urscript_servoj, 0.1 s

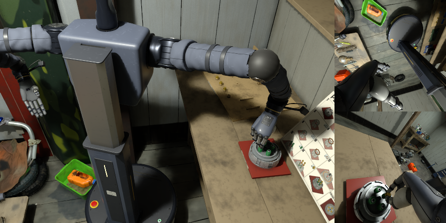R joints 54 120 -104 102 -80 80 -2, 30 -607 894, 0 -1 -100, -92 39 0, 1, tips 12 34 124, 16 55 125, 6 44 66, -10 41 59, -21 40 54. L joints 75 122 -126 118 105 -81 37, 11 376 912, -63 -77 -9, -1 -11 99, 96, tips 15 12 123, 21 -106 124, 4 -106 125, -13 -107 122, -28 -104 102. Torso joints 732. Base. Camera -802 -437 1798, 70 19 -69, 25 -97 -1
servoj([0.9504, 2.0888, -1.8171, 1.7717, -1.3947, 1.3923, -0.0352]) # right
rq_move(253) # right
set_thumb([0.012, 0.034, 0.124]) # right
set_index([0.016, 0.055, 0.125]) # right
set_middle([0.006, 0.044, 0.066]) # right
set_ring([-0.010, 0.041, 0.059]) # right
set_little([-0.021, 0.040, 0.054]) # right
servoj([1.3152, 2.1355, -2.2034, 2.0630, 1.8408, -1.4200, 0.6459]) # left
rq_move(0) # left
set_thumb([0.015, 0.012, 0.123]) # left
set_index([0.021, -0.106, 0.124]) # left
set_middle([0.004, -0.106, 0.125]) # left
set_ring([-0.013, -0.107, 0.122]) # left
set_little([-0.028, -0.104, 0.102]) # left
set_torso([0.732])
set_base([0.000, 0.000, 0.0000])

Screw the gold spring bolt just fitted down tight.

servoj([0.9980, 2.0857, -1.8493, 1.6989, -1.2811, 1.4130, 0.0397]) # right
rq_move(255) # right
set_thumb([0.018, 0.048, 0.120]) # right
set_index([0.018, 0.045, 0.121]) # right
set_middle([0.006, 0.045, 0.064]) # right
set_ring([-0.010, 0.042, 0.058]) # right
set_little([-0.021, 0.041, 0.052]) # right
servoj([1.3160, 2.1339, -2.2043, 2.0612, 1.8415, -1.4200, 0.6451]) # left
set_base([0.000, 0.000, 0.0002])
